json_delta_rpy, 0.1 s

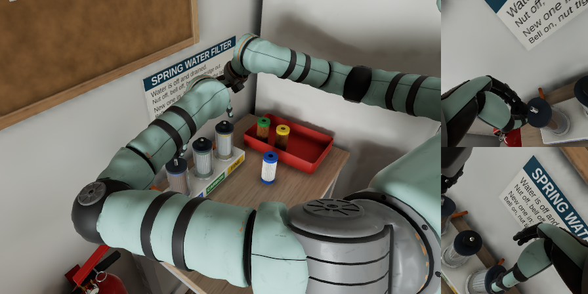R 575 55 233, 0 0 -100, 89 46 0, 76, tips 12 -5 105, 18 84 105, 3 84 105. L 511 221 204, 0 0 -100, -74 -67 0, 21, tips 12 -22 104, 18 -56 105, 4 -56 105. Base. Camera -13 420 670, 65 -42 -64, -55 -84 -1

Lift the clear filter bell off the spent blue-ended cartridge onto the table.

{"right": {"position": {"x": -0.6, "y": 2.3, "z": -0.5}}, "left": {"position": {"x": -11.3, "y": 6.8, "z": -0.6}, "rotation": {"roll": 0.0, "pitch": -0.1, "yaw": -3.6}, "grip": 0.08}}
